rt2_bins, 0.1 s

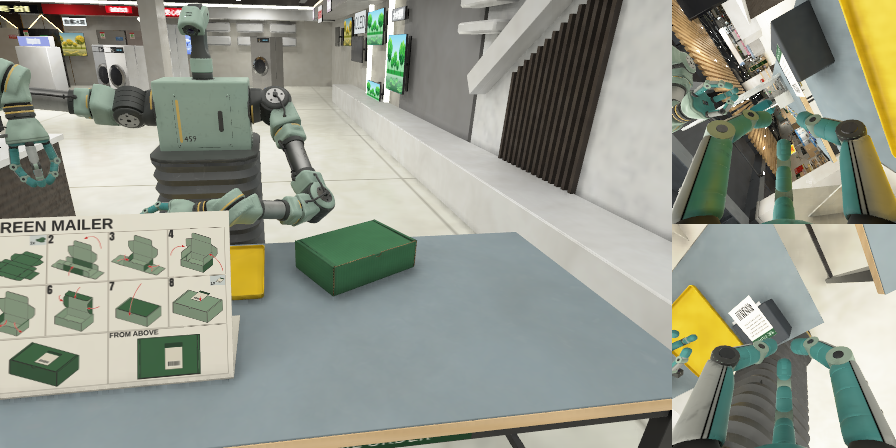R 339 -370 233, 12 10 -99, -89 -44 -15, 19, tips 0 -18 146, 15 9 147, -15 9 147. L 438 -126 140, -18 -96 -23, -1 24 -97, 34, tips 0 25 147, 21 -12 147, -21 -13 147. Base. Camera 1445 191 553, -91 15 -39, 15 99 2

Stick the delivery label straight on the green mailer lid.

0 128 128 128 128 128 128 220 128 128 128 128 128 128 128 128 128 128 114 118 125 128 128 194 128 128 128 128 128 128 128 128 128 128 128 128
